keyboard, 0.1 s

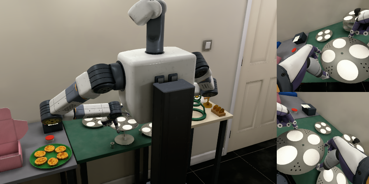R -29 812 1472, -18 96 -20, -76 -1 65, 53, tips 12 1 125, 13 93 127, 7 45 63, -10 43 56, -22 42 51. L -142 812 1359, 19 96 18, 66 1 -75, 56, tips 11 1 125, 13 -94 126, 6 -45 63, -10 -43 56, -22 -42 51. Base. Camera 937, 0 39 92, 100 -1 0

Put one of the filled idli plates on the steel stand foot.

R> f1 q1 x15 L> f2 x15
